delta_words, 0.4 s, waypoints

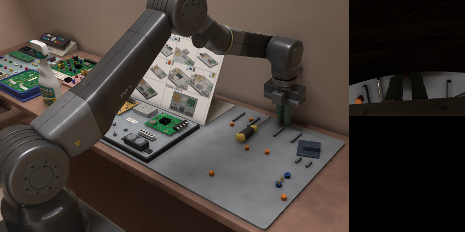R 285 627 1022, 6 99 8, 73 1 -68, 11. Base. Camera 1355, -4 50 86, 100 7 0

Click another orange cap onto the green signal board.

R left 2 up 14 cw 1 close 10 B500500500
